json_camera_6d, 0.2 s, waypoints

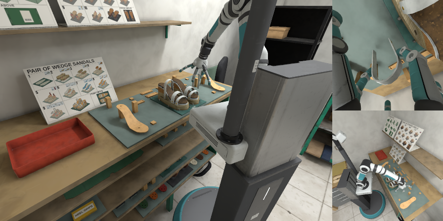R 210 -239 1237, -20 73 65, -67 -59 45, 158, tips 0 -119 127, 42 -13 152, 69 95 129, -69 95 129, -39 -12 152. Base. Camera 543, 2 -86 -51
{"arm": {"position": [0.210, -0.239, 1.237], "rotation": [-0.715, 0.343, -0.609, -0.669, -0.588, 0.455], "gripper": 0.158, "thumb": [0.000, -0.119, 0.127], "index": [0.042, -0.013, 0.152], "middle": [0.069, 0.095, 0.129], "ring": [-0.069, 0.095, 0.129], "little": [-0.039, -0.012, 0.152]}, "base": [0.000, 0.000, 0.000]}

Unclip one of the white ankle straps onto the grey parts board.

{"arm": {"position": [0.211, -0.234, 1.241], "rotation": [-0.715, 0.339, -0.611, -0.667, -0.593, 0.451], "gripper": 0.158, "thumb": [0.000, -0.119, 0.127], "index": [0.034, -0.012, 0.151], "middle": [0.069, 0.095, 0.129], "ring": [-0.069, 0.095, 0.129], "little": [-0.031, -0.011, 0.150]}, "base": [0.000, 0.000, 0.000]}
